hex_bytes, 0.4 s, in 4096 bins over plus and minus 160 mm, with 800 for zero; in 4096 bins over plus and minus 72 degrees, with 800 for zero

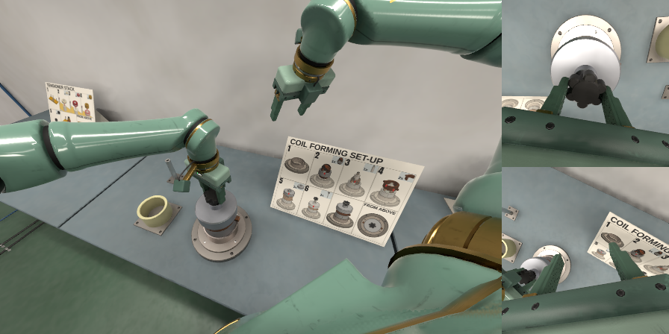R 97 200 412, -11 91 40, 94 -3 33, 70. L -107 393 292, 1 100 0, -81 0 58, 49. Base. Camera 616, 0 69 72, 100 0 0

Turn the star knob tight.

8008008008008008005C07FB7FE7F7807804D2C9A9800800800
